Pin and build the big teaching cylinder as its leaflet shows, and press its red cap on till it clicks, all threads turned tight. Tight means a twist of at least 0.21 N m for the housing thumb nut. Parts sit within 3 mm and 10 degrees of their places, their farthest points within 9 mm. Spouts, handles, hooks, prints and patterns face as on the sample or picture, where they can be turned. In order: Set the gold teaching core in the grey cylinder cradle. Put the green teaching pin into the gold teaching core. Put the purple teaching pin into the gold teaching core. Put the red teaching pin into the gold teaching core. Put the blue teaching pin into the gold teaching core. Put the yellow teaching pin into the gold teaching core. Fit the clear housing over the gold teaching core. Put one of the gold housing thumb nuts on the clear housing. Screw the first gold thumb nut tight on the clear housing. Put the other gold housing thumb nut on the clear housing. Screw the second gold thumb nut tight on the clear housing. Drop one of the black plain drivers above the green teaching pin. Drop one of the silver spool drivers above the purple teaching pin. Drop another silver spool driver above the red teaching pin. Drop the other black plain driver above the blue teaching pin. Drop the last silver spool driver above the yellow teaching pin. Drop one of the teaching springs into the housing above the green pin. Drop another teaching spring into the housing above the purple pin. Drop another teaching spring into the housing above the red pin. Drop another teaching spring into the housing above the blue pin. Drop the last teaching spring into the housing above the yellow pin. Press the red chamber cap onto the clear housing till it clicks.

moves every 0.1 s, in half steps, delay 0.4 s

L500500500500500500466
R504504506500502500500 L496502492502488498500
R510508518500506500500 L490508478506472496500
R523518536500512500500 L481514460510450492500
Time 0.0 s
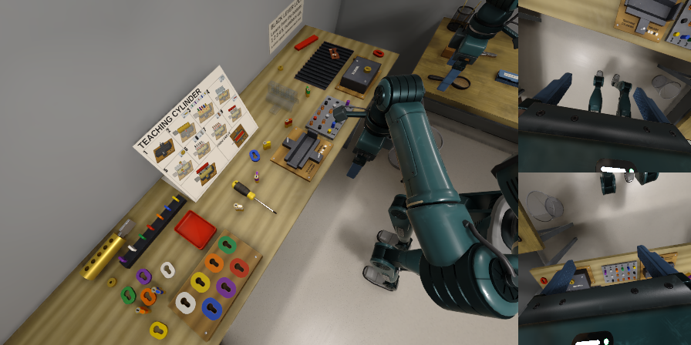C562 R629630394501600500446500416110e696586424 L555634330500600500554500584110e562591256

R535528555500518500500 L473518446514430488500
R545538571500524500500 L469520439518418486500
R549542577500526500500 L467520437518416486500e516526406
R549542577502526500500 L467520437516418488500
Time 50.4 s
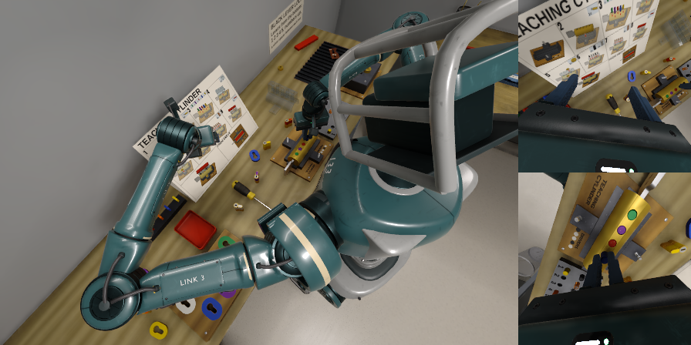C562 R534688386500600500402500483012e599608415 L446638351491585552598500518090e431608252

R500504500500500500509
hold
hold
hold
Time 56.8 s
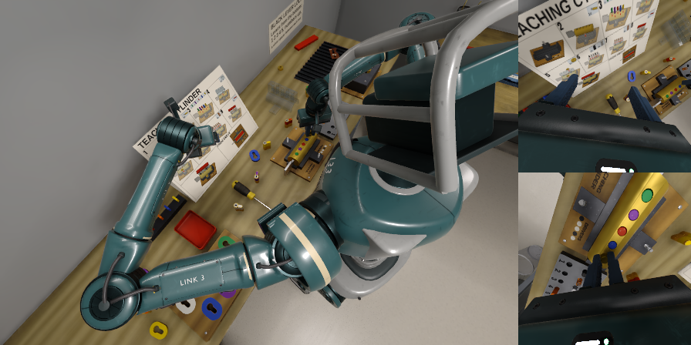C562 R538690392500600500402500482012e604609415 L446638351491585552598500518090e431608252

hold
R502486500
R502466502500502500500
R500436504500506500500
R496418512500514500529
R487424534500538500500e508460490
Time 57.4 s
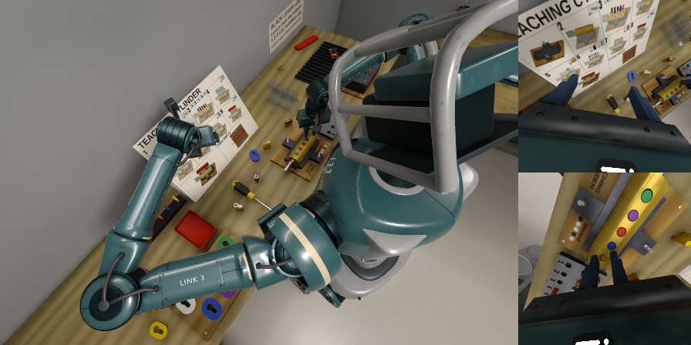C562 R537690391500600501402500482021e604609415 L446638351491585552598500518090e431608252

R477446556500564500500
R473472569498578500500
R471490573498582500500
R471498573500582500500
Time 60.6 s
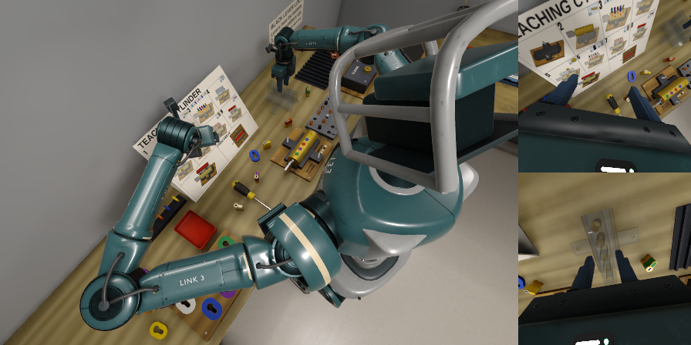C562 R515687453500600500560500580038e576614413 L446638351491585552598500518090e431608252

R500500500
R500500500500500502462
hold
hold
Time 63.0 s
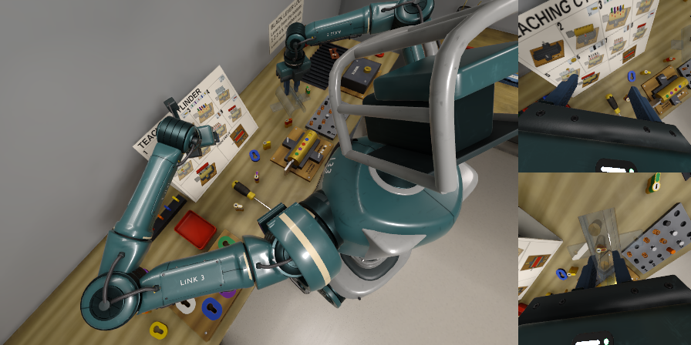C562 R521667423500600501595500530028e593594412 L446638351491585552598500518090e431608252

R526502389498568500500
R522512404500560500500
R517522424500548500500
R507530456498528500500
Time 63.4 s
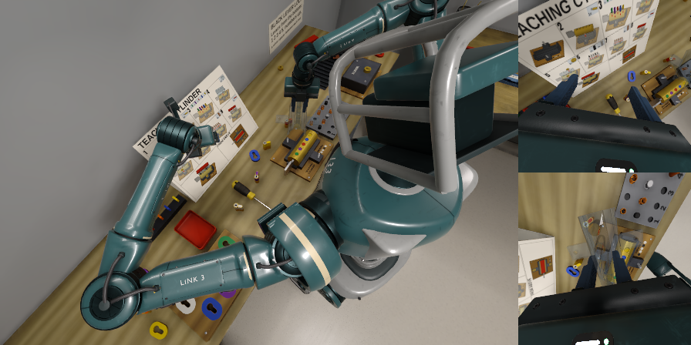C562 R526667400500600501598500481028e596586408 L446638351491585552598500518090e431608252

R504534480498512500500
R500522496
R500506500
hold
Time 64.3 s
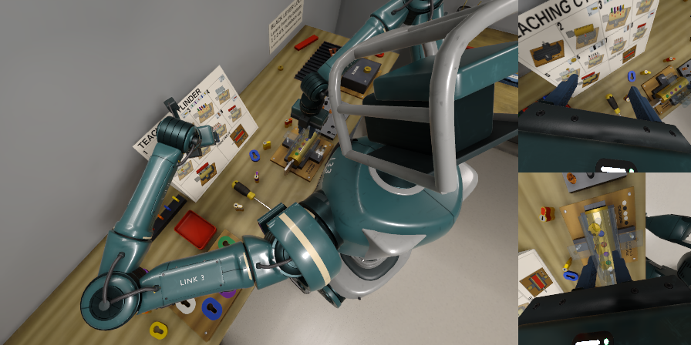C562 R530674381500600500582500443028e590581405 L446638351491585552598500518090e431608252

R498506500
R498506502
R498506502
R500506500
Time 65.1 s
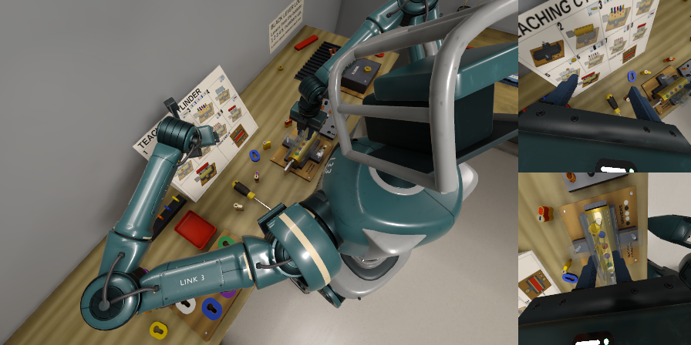C562 R530677381501600500582499443028e588582406 L446638351491585552598500518090e431608252

R500508500
R500508500
R500510500
R500510500
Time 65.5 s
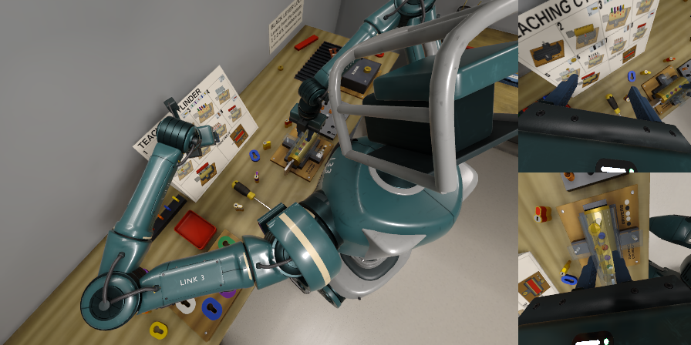C562 R530679381501600500582499443028e587583406 L446638351491585552598500518090e431608252

R500508500
R500508500e492498498
R500508500500500500512
hold
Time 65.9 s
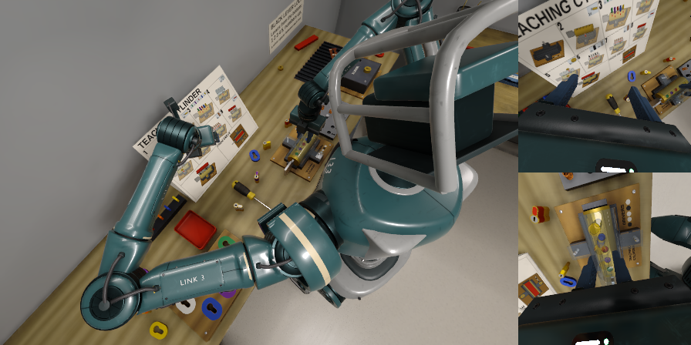C562 R530682381501600500582499443028e586584406 L446638351491585552598500518090e431608252

hold
hold
hold
hold
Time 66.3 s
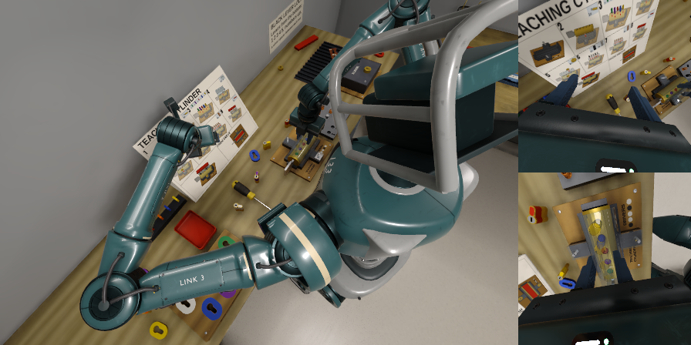C562 R530684381501600501582499443030e584585406 L446638351491585552598500518090e431608252

R500486500 L488504488504482496460
R502466500 L472508477510464492460
R506436504 L455512459516444488462
R518418512 L445516447520430484500
R541424529 L439518441522420482500
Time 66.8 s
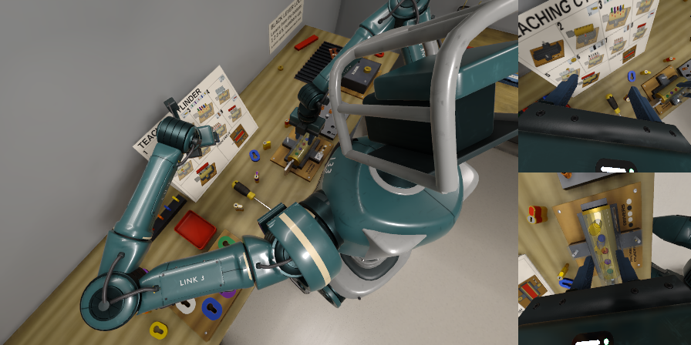C562 R530684381501600500582499443040e584585406 L446638351490585552598500519090e431608252

R565444547 L437518441522418482500
R579466559e618522502 L439518441522420482500
R583478562e626556508 L437518439522420480500
R585486564e622576506 L439518439522420480500
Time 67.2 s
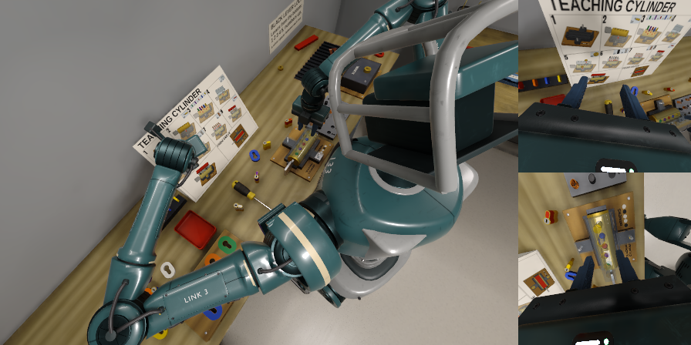C562 R532670383501600500582500443040e592580405 L436641342475580555580485558054e434613242

R587488568e618582496 L439520437522418482500
R589488568 L441520437522418482500
R587486566 L441520435522420482500
R587486566502500500500e587566464 L439522435522418482500
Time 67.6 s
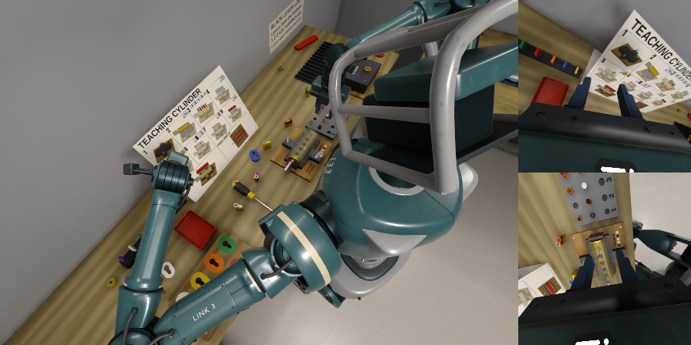C562 R549663394500600500582500443040e616584405 L423645329456577547533465588048e439619232

R587486566 L443522435522420482500
R587486566 L445520435522420482500
R587486568 L445522433524418482500
R585486564 L447522437522420482500
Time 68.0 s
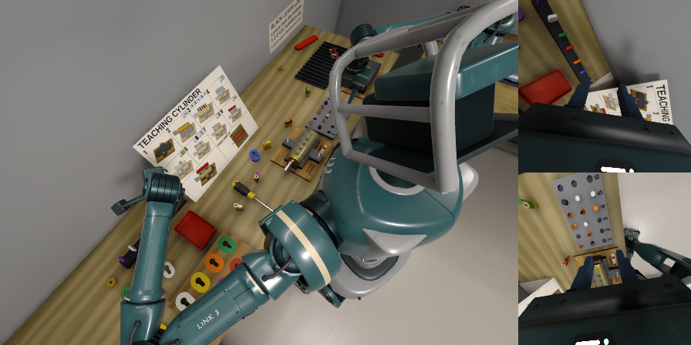C562 R567660408500600499582499443040e639599401 L410649316444578529475450583048e442621227

R581486560 L447522435522418482500
R561490547 L449522437522420482500
R541494531500502500500 L449524437522418482500
R520498516 L449524439522418482500
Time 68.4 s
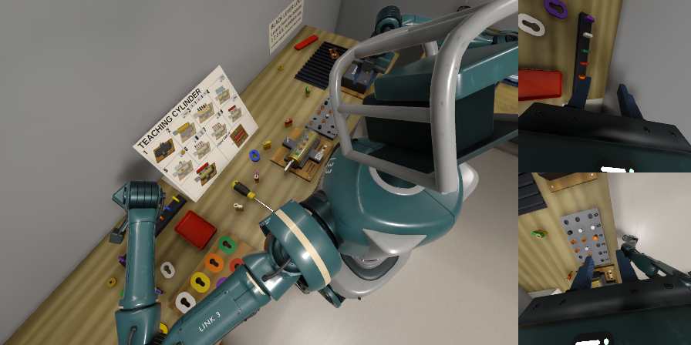C562 R585657421500600500582500443040e653612394 L398654302444582509428447545048e444621225

R506500506 L451522441522422482500
L451522439522420482500
L451522441522420484500
L451522443522420484500
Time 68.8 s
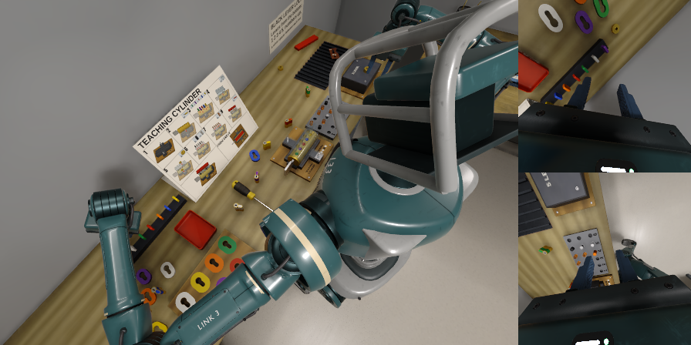C562 R597655429499600499582500442040e657617389 L388659289456590493411456488048e443621226

L451520445522420482500
L451522445522420482500
L451530445520422484500
L457550451518432486500
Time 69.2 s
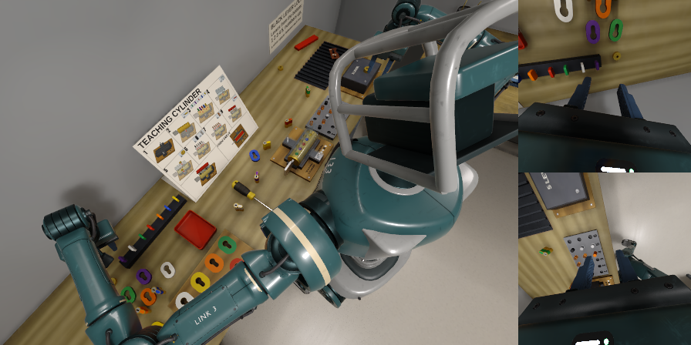C562 R597655430500600499582500442040e658618389 L377663276476596488430474434048e441620228

Re500502500 L465568463514446488500e483496532
L480582476510466494500
R500500500 L490584488
L500574496500498500500
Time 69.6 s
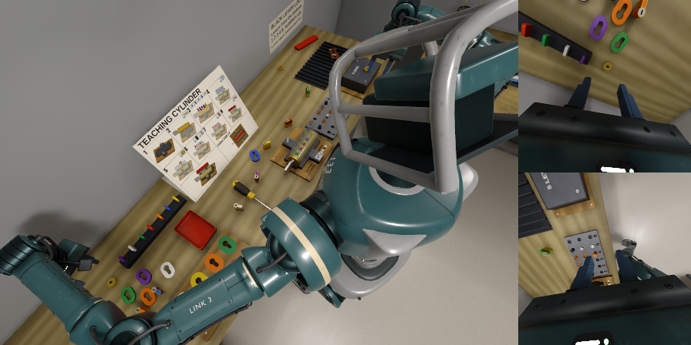C562 R597655430500600500582500442040e658617389 L367669265495600494476493403048e438619234

L498552500
L500526500
hold
hold
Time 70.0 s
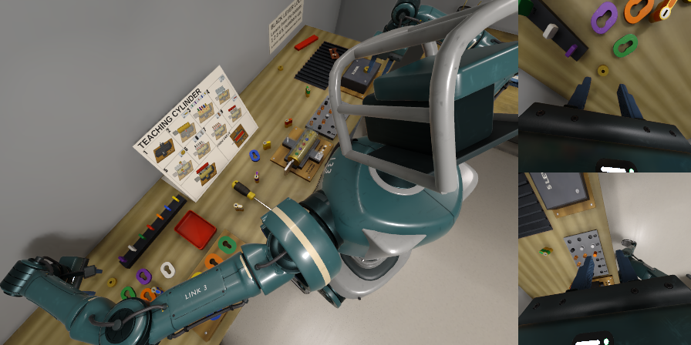C562 R597655430500600500582500442040e657618389 L364686261500600500496500400048e435620239

hold
L498510502500500500490
L500524502
L500538502
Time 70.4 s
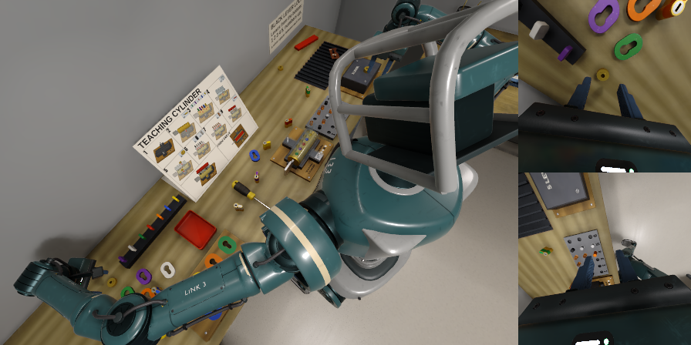C562 R597655430500600500582500442040e657618389 L363691261500600500496500400048e434621241

L500548502
L500546504
L500538502
L500528500
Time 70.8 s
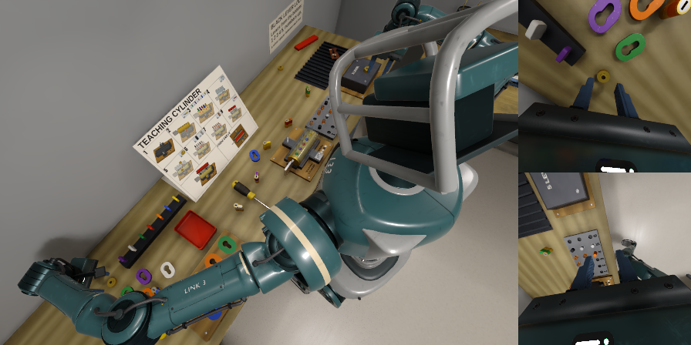C562 R597655430500600500582500442040e657618389 L363693261500600500496500400038e434622242

L500524500
L500514500
hold
hold
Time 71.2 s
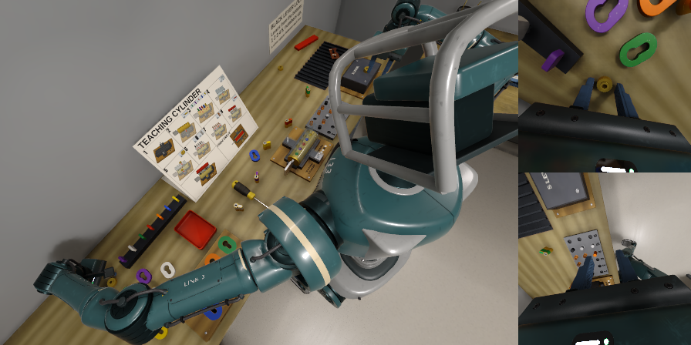C562 R597655430500600500582500442040e657618389 L363703262500600500496500400038e433624245

L500500500500500500462
L500500500
hold
hold
hold
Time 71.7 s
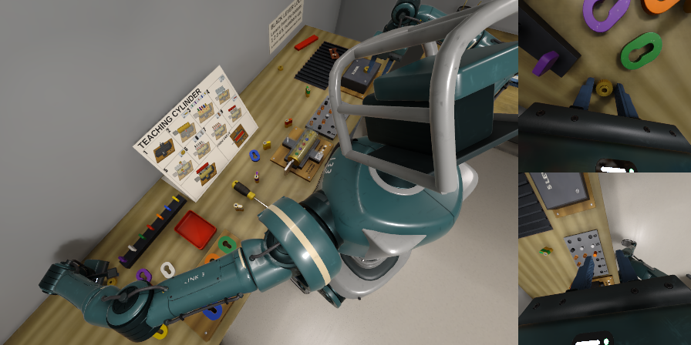C562 R597655430500600500582500442040e657618389 L363705262500600500496500400038e432625246

hold
L500486500
L500468500
L500438500
L500414500
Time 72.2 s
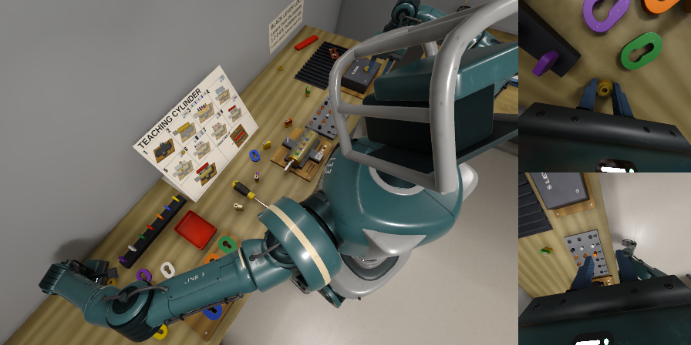C562 R597655430500600500582500442040e657618389 L363705262500600500496500400027e432625246

L500396500
L504392504
L524400516
L547418529
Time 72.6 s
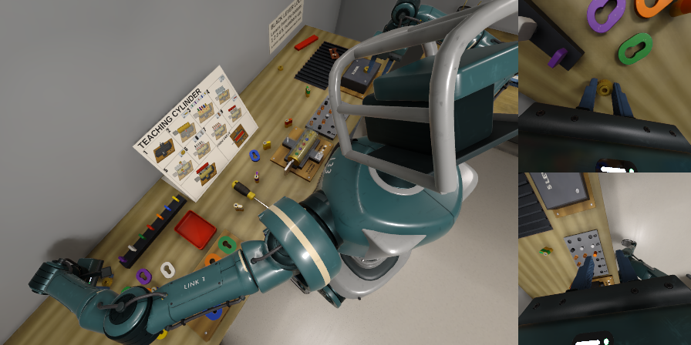C562 R597655430500600500582500442040e657618389 L363696262500600500496500400027e433623243

L571450543500502500500
L587480552502504498500
L595498558502504498500
L597502560500504498500
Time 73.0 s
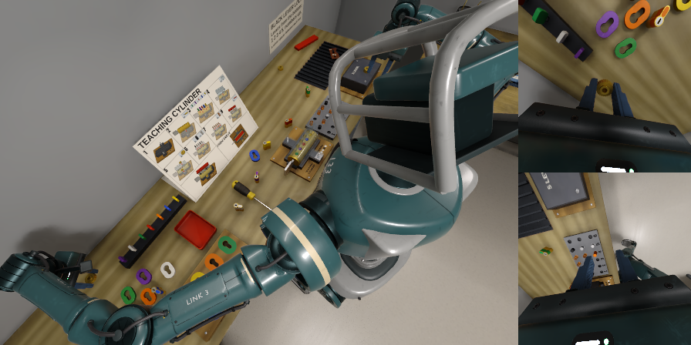C562 R597655430500600500582500442040e657618389 L367675264500600500496500400027e436620237

L597502560500504498500
L597502560e514508486
L599502562502504498500e510508492
L599502560e504504498
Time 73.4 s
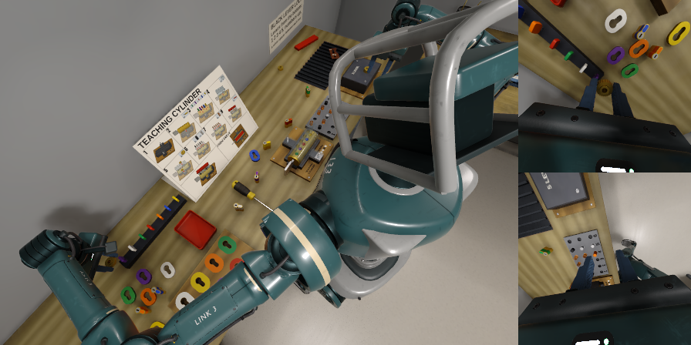C562 R597655430500600500582500442040e657618389 L384670275499600500494500400027e442621227

L599502560500504496500e496498506
L599504560e490498514
L599502562500504498500
L597500562
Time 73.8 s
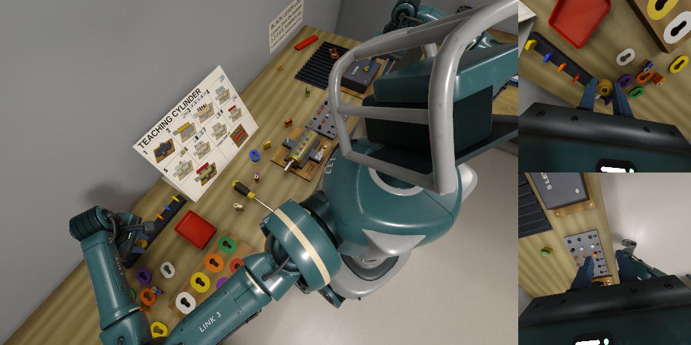C562 R597655430500600500582500442040e657618389 L404670287498600500491500400027e444622224

L597500560502504498500
L597502560
L597502558500504498500
L597502558e465476571
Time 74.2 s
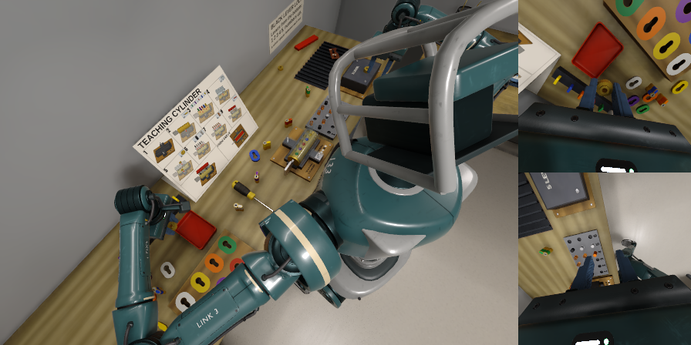C562 R597655430500600500582500442040e657618389 L425670299499600500489500401027e443622226

L597500560500504498500
L595498558
L597500560500504498500
L595500560
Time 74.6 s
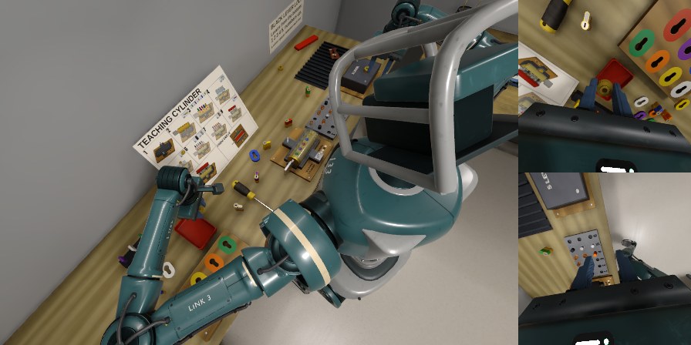C562 R597655430500600500582500442040e657618389 L445671311499600500486500401027e437619235

L593500558502504500500e488470622
L595500558
L597500558500504500500
L595500560
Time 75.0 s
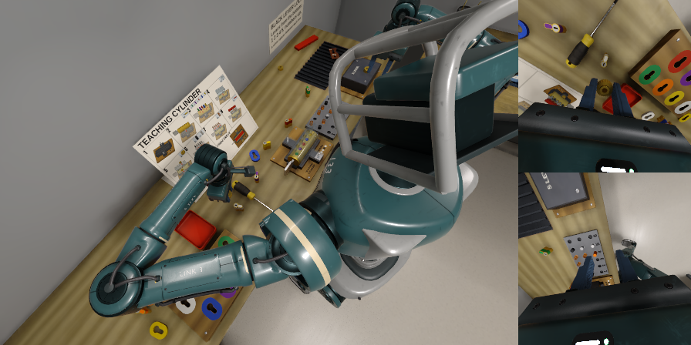C562 R597655430500600500582500442040e657618389 L462670322500600500484500401027e430614255

L595500560500502498500
L595500558502504498500
L595500558e556486615
L595498560500504500500
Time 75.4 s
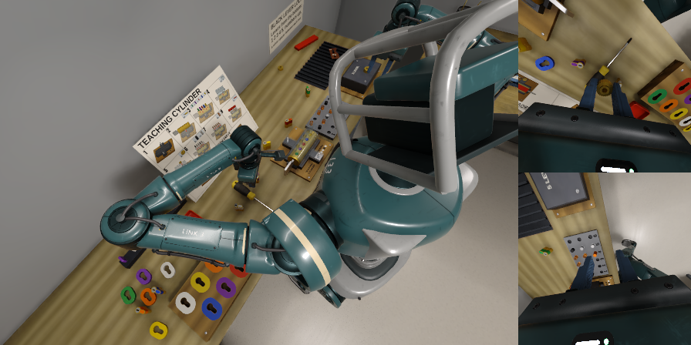C562 R597655430500600500582500442040e657618389 L485671336499600500481500402027e429608283

L593498560
L593500558502504500500
L595500558
L595500560502504498500
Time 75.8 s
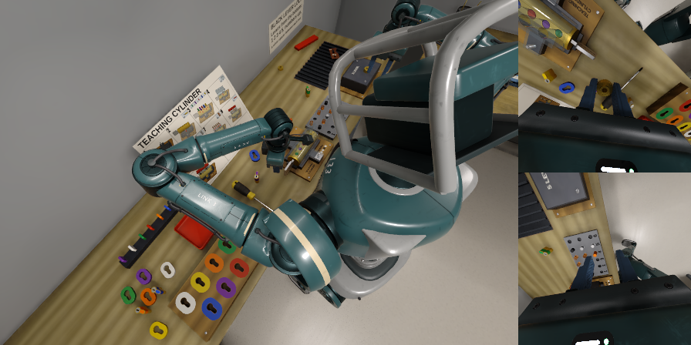C562 R597655430500600500582500442040e657618389 L503671347500600500479500402027e439606309

L591506558
L585514552500504500500
L565528539
L540542525
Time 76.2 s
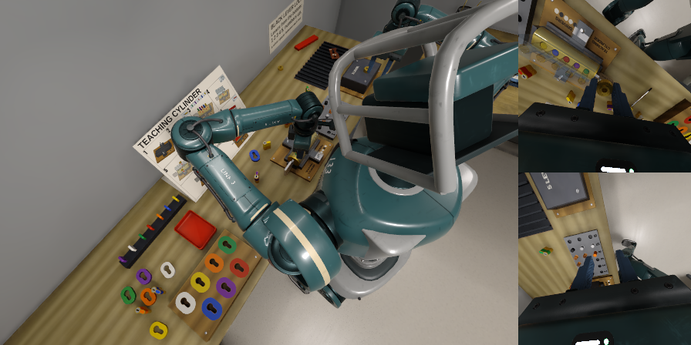C562 R597655430500600500582500442040e657618389 L525670361499600500477500403027e455605329

L518552514502500498500
L506556506
L500550504
L500540502
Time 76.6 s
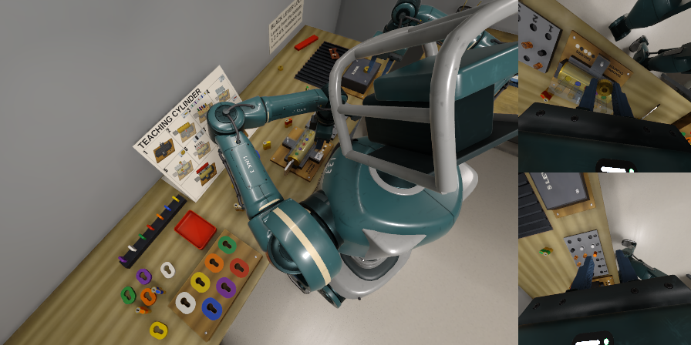C562 R597655430500600500582500442040e657618389 L541675370499600499475499403027e472608341

L500520500
hold
hold
L500500500
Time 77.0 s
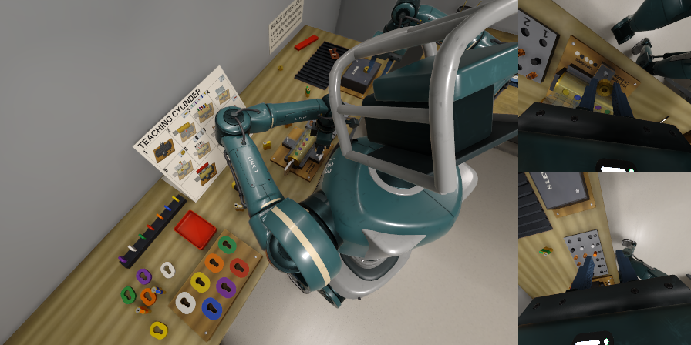C562 R597655430500600500582500442040e657618389 L543686372500600500475500403027e475614343

L500504500
L500510498
L500512498
L502512498500502500500
L502512498
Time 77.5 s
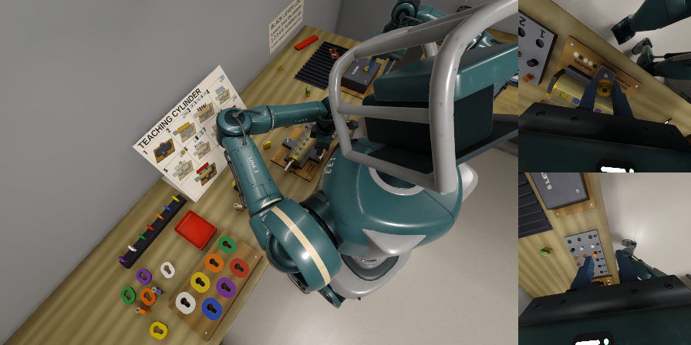C562 R597655430500600500582500442040e657618389 L543687372500600500475500403027e475615344

L502510498
L502510500
L504510500
L502510500
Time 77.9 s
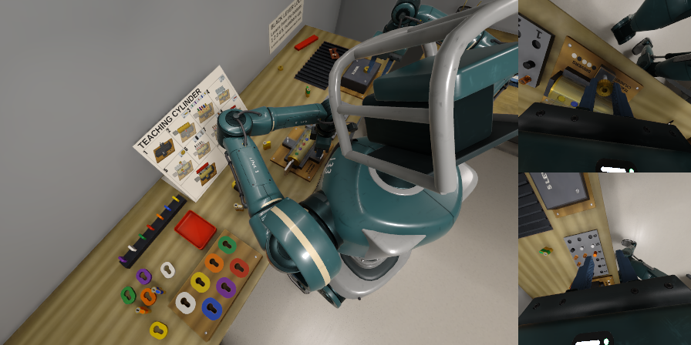C562 R597655430500600500582500442040e657618389 L543689371500600500474500403027e476617344

L500510500
L498512500
L498512500
L498510500
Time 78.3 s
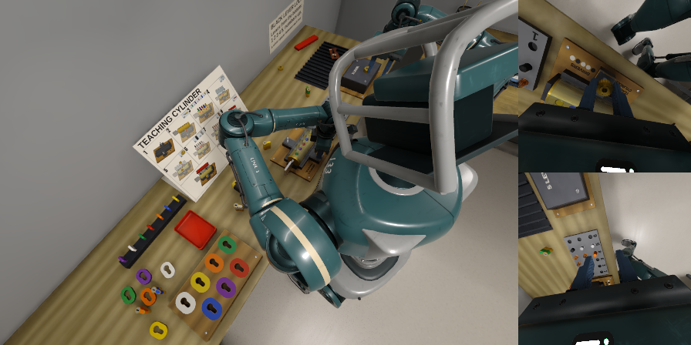C562 R597655430500600500582500442040e657618389 L544692371500600500474500403027e476618344

hold
L500500500
hold
hold
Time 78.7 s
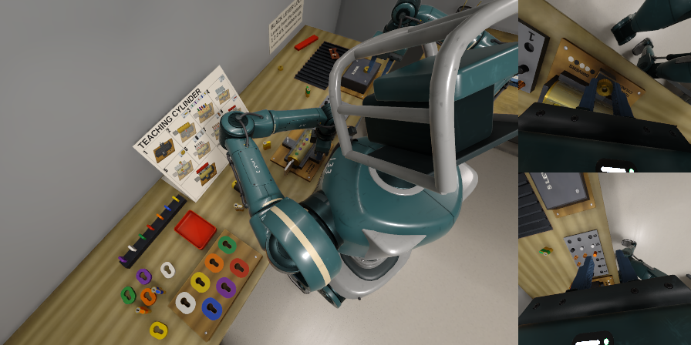C562 R597655430500600500582500442040e657618389 L544694371500600500474500403027e476619344

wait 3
L498500500500546500500
L498500500500590500500
L498500500500612500500
L500500500500612500500
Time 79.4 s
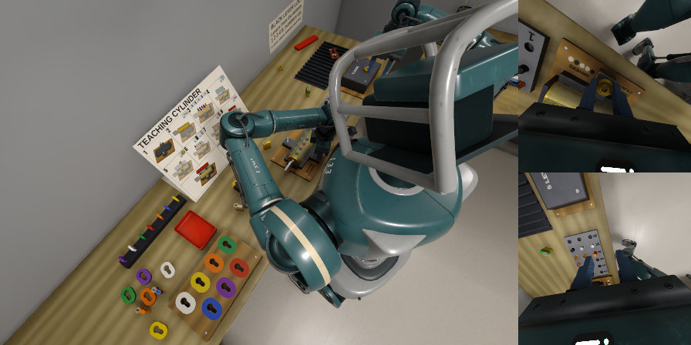C562 R597655430500600500582500442040e657618389 L544694371500600500474500403027e477619344

L500500502500612500500
L500500502500612500500
L500500502502614500500
L500500502502612500500
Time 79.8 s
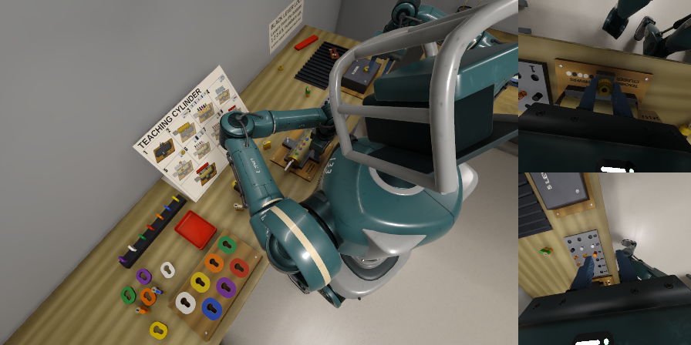C562 R597655430500600500582500442040e657618389 L544694371500600500430500429027e476619344

L500500502500612500500
L500500502500612500500
L500500502500614500500
L500500502500614500500
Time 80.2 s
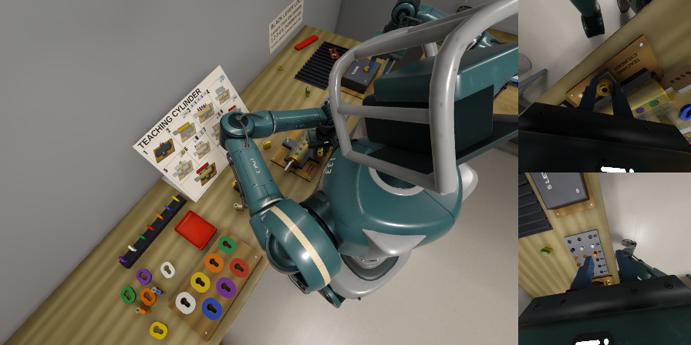C562 R597655430500600500582500442040e657618389 L544694371500600500400500502027e476619344

L500500500500612500500
L500500500500614500500
L500500500500612500500
L500500500500612500500
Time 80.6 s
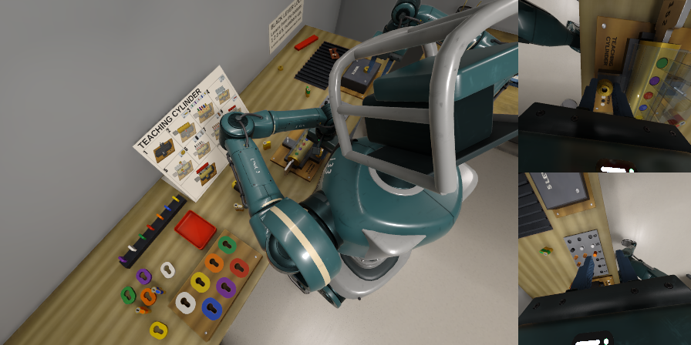C562 R597655430500600500582500442040e657618389 L544694371500600500426500567027e476619344

L500500500500614500500
L500500500500612500500
L500500500500614500500
L500500500500612500500
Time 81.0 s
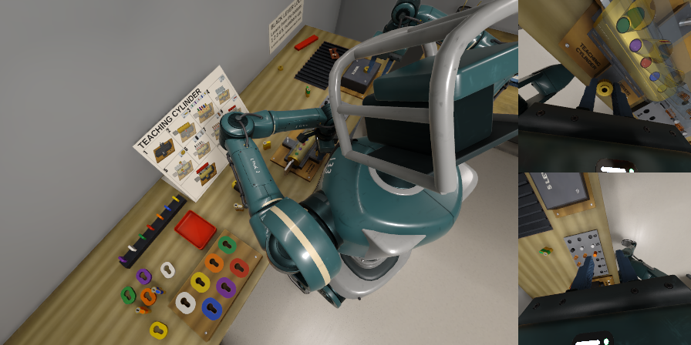C562 R597655430500600500582500442040e657618389 L544694371500600500497500600027e476619344

L500500500500612500500
L500500500500614500500
L500500500500614500500
L500500500500614500500
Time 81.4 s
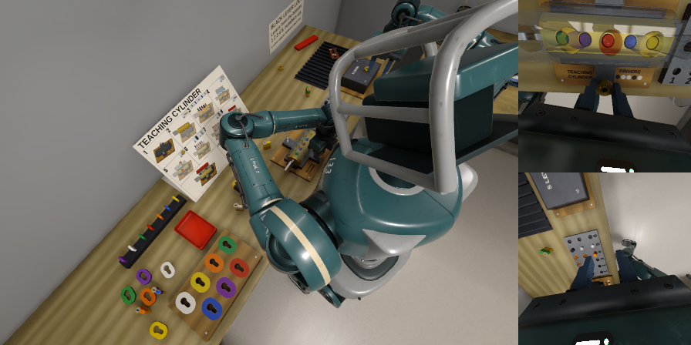C562 R597655430500600500582500442040e657618389 L544694371500600500578500563027e476620344

L500500500500614500500
L500500500500606500500
L500500500500568500500
hold
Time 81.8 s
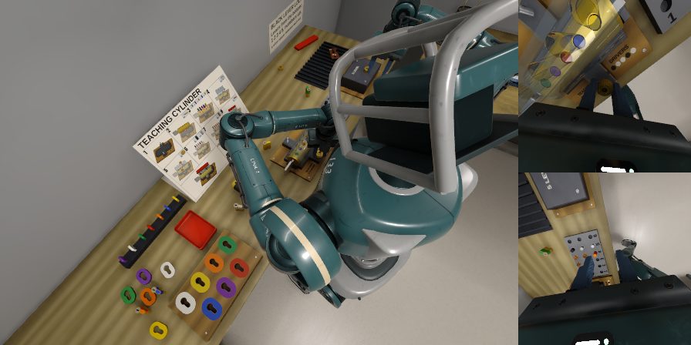C562 R597655430500600500582500442040e657618389 L544694371500600500600500497027e476620344

hold
hold
L498500500500500500510
L498500500500502500509
